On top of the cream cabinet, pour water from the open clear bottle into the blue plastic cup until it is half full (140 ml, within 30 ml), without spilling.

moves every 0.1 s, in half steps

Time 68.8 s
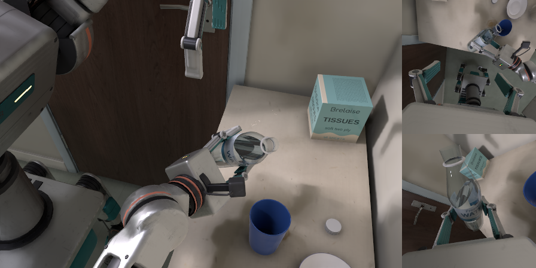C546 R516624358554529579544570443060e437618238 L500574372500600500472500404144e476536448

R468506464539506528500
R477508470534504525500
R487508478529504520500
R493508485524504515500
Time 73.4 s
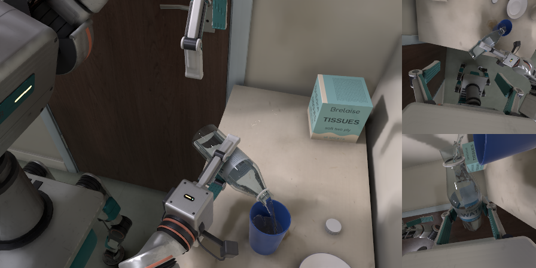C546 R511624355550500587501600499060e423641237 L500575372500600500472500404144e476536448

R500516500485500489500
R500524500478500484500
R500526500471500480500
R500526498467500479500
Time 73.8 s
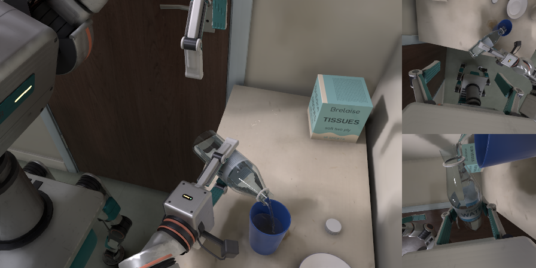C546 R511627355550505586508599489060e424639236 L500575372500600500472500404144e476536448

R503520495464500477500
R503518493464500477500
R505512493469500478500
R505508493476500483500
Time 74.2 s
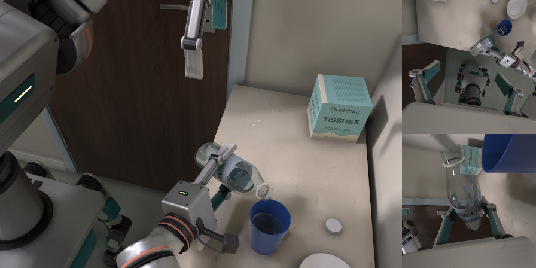C546 R512630354552515584521593470060e426634234 L500575372500600500472500404144e476536448

R505504495485500489500
hold
hold
hold
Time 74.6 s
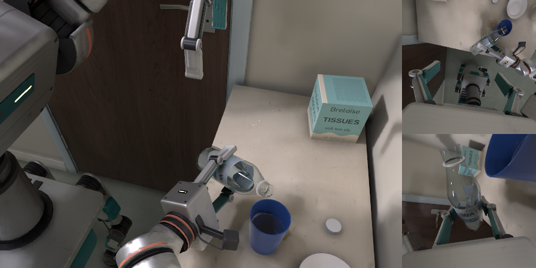C546 R513631353552518583526590465060e426633234 L500575372500600500472500404144e476536448

hold
hold
hold
hold
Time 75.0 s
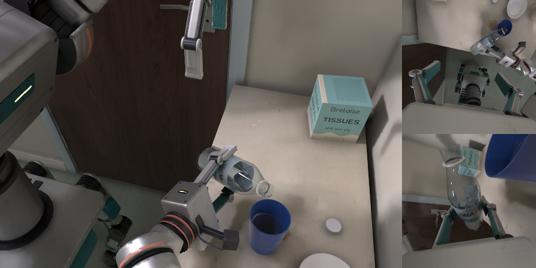C546 R513631353553518583526590464060e426633234 L500575372500600500472500404144e476536448

hold
hold
R498496502495498497500
R497494507488498492500
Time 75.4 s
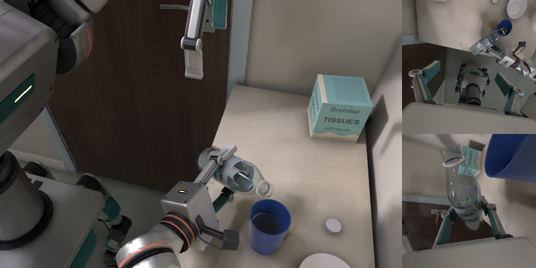C546 R513631353552518583526590464060e426632233 L500575372500600500472500404144e476536448

R501488512480496484500
R506486519471496480500
R518484527466494475500
R528486533463494473500
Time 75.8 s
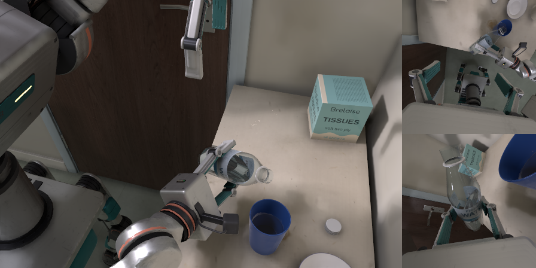C546 R513630355553523582534583455060e430627235 L500575372500600500472500404144e476536448

R537488537461494472500
R541488538461494470500
R548488541461494470500
R552490544460494468500
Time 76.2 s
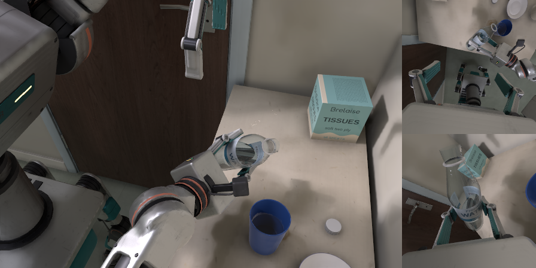C546 R520628362555532577550562439060e439618241 L500575372500600500472500404144e476536448

R559494545462494467500
R563498546462494467500
R567502547462494467500
R570504550462494467500
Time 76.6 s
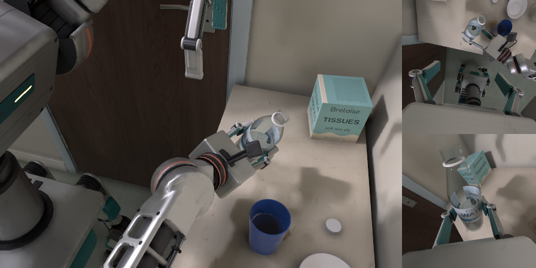C546 R529627370558537572561538431060e448610250 L500575372500600500472500404144e476536448

R572510550462496467500
R572518550462496467500
R565530543467496470500
R555538537472496475500
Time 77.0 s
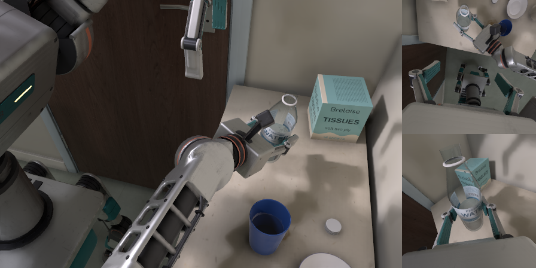C546 R541630378563541566568511428060e454603263 L500575372500600500472500404144e476536448

R540540526482498483500
R524536515
R512528508
R504518501500500498500
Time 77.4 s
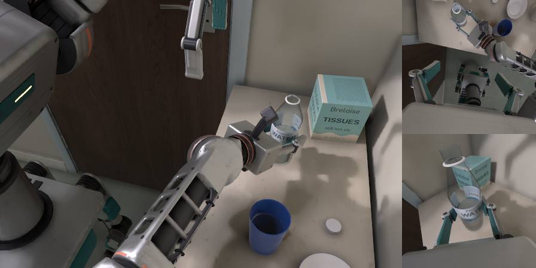C546 R546636381566541563569500428060e456605270 L500575372500600500472500404144e476536448

R500510502
hold
hold
hold
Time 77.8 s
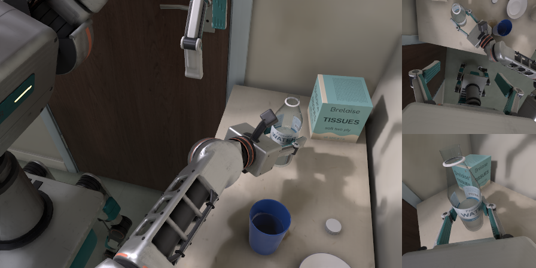C546 R546637381566541563569500428060e456606270 L500574372500600500472500404144e476536448

hold
R498502498500500500540
R498502498500500500540
R497502497500500500540
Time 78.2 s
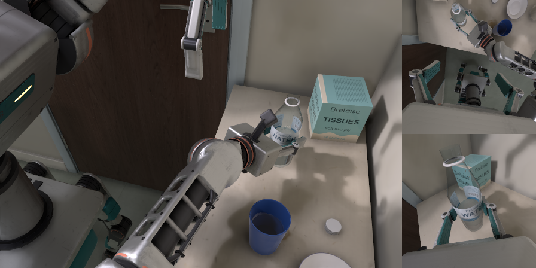C546 R546637381566541563569500428061e456606270 L500575372500600500472500404144e476536448

R497498495500500500540
R492494491500500500540
R487490486500500500538
R474484475
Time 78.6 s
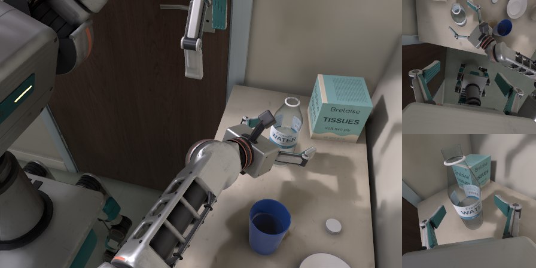C546 R545637380566541563569500428143e456606268 L500575372500600500472500404144e476536448

R461476459
R441464445
R426454430
R421450427
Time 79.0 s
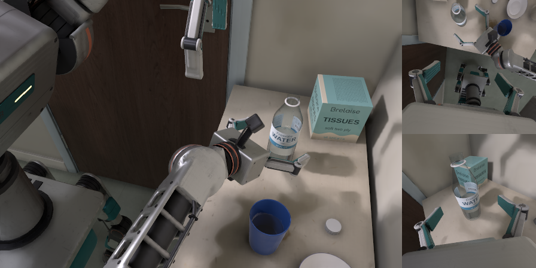C546 R537632372566541563569500428144e452604258 L500575372500600500472500404144e476536448

R426454430
R441464445
R457474460
R475484477
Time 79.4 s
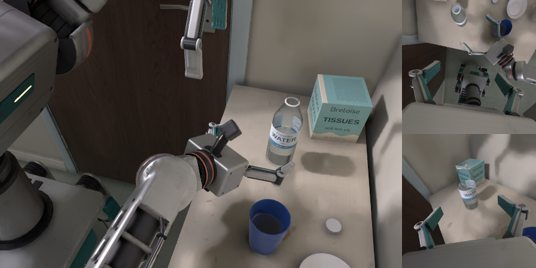C546 R527626362566540563569500428144e446601246 L500575372500600500472500404144e476536448

hold
hold
hold
hold
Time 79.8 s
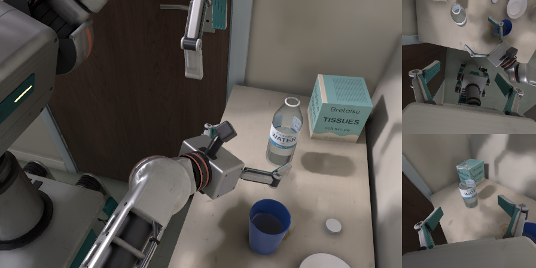C546 R525625361566541563569500428144e445600244 L500575371500600500472500404144e476536448

R486498501
R468498503
R438494505
R413494506
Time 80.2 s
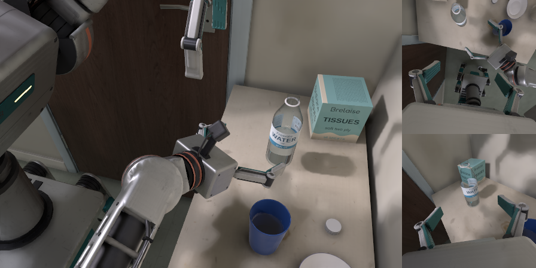C546 R521624361566541563569500428144e444600243 L500575372500600500472500404144e476536448

R391492507
R381492507
R381490509
R393492509
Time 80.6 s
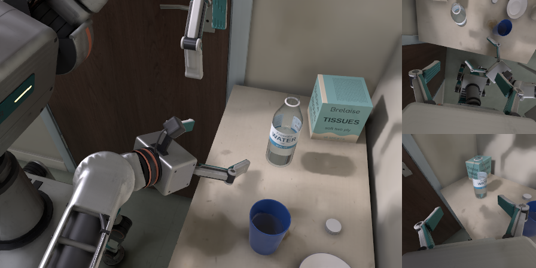C546 R503623362566540563569500428144e441601239 L500575372500600500472500404144e476536448

R415494506e494506493
R439496501e493520495
R465498499e495522497
Re496516499
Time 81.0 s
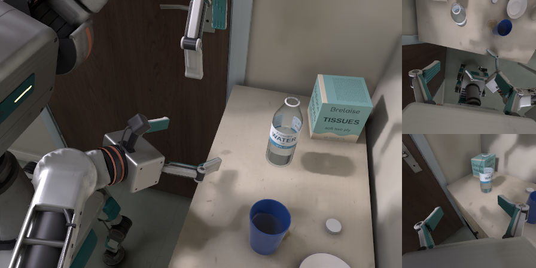C546 R492622363566540563569500428144e440603238 L500575372500600500472500404144e476536448

hold
hold
hold
hold
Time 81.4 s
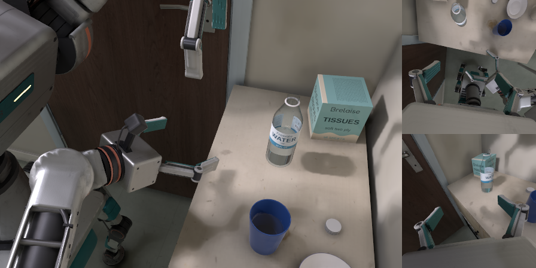C546 R491622363566541563569500428144e440604238 L500575372500600500472500404144e476536448

hold
hold
hold
hold
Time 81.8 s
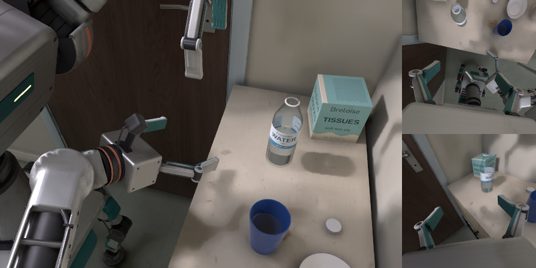C546 R491622363566541563569500428144e440604238 L500575372500600500472500404144e476536448

hold
hold
hold
hold
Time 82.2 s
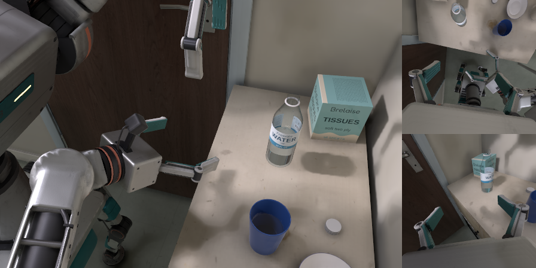C546 R491622363566541563569500428144e440604238 L500575372500600500472500404144e476536448

hold
hold
hold
hold
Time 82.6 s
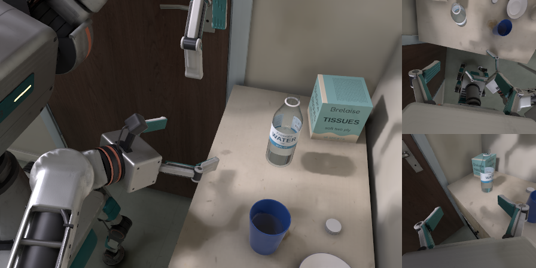C546 R491622363566541563569500428144e440604238 L500575372500600500472500404144e476536448

done
